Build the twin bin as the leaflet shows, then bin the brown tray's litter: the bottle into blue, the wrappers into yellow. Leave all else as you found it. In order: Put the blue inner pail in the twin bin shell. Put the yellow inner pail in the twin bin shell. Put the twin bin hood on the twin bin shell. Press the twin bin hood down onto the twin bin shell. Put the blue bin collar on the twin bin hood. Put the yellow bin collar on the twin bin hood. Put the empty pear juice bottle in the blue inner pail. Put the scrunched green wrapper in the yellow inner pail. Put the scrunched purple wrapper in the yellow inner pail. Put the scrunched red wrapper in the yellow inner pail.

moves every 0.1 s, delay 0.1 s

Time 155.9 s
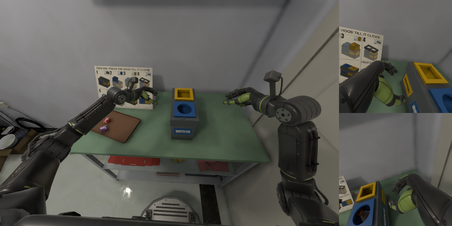C548 R565589343437565543556500583023t515528625i524566625m506566625r490540566l479539559e602618258 L475616375575565511515499401068t515495624i524412626m506412625r490460566l479461559e401597282 E503547

L452517485500494501500e471494472
L451517485499494501500
L451516486499494501500
L451517486500494501500
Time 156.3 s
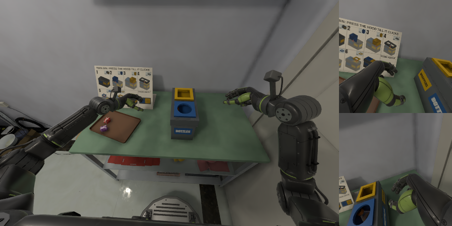C548 R565588343437565543556500583023t515528625i524566625m506566625r490540566l479539559e602617258 L454623369573566518525499403068t515495624i524412626m506412625r490460566l479461559e389595269 E503547

L452517486500494501500
L451517485499493501500
L452516486499493501500
L452517486499494501500
